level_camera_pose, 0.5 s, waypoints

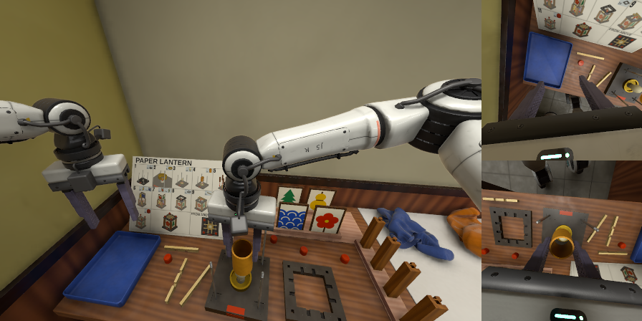R 4 399 252, 1 100 0, -98 1 20, 50. L -319 347 308, 0 100 0, 96 0 27, 80. Base. Camera 1373, 0 50 87, 100 0 0
R501600313501600500402501520050 L420587327500600500596500527080 B500500500

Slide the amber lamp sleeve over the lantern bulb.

R499603313500600500402500519048
